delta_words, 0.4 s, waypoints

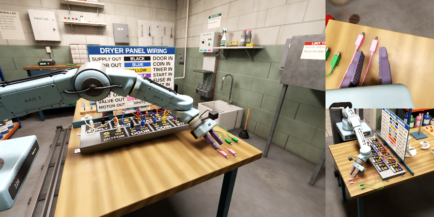R 194 318 472, 61 59 -53, -66 0 -75, 30. Base. Camera 358, 0 35 94, 100 -1 0

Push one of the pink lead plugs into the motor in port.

R right 18 down 23 near 12 B500500500
